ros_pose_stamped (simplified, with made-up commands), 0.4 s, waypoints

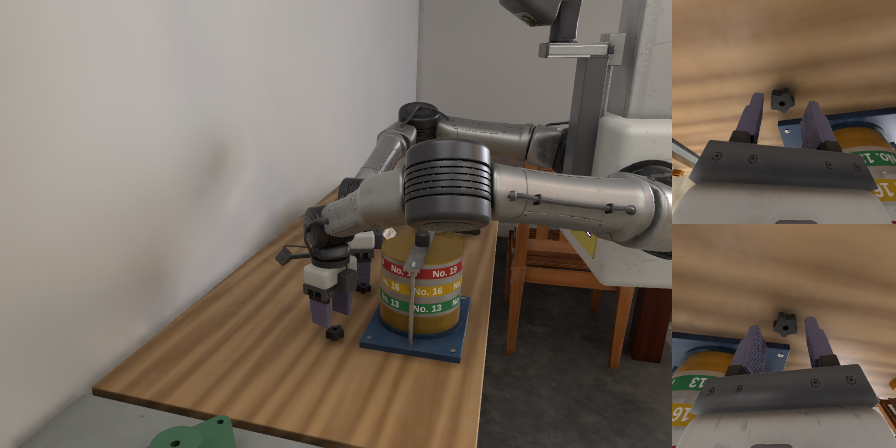R 518 -29 51, 0 0 -100, 18 -98 0, 50. L 551 163 52, 0 0 -100, -50 -87 0, 48. Base. Camera 408 1016 524, 14 -93 -33, -99 -15 -2
right_pose: {position: {x: 0.5185, y: -0.0288, z: 0.0515}, orientation: {x: -0.996, y: -0.089, z: 0.001, w: 0.001}}
right_gripper: {position: 0.0496}
left_pose: {position: {x: 0.5514, y: 0.1626, z: 0.0522}, orientation: {x: 0.966, y: -0.257, z: 0.000, w: 0.000}}
left_gripper: {position: 0.0480}
base: {forward: 0.0000, left: 0.0000, turn_left: 0.000}

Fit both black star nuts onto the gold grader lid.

right_pose: {position: {x: 0.5189, y: -0.0290, z: 0.0275}, orientation: {x: -0.996, y: -0.089, z: 0.001, w: 0.001}}
left_pose: {position: {x: 0.5522, y: 0.1629, z: 0.0272}, orientation: {x: 0.966, y: -0.257, z: 0.000, w: 0.000}}
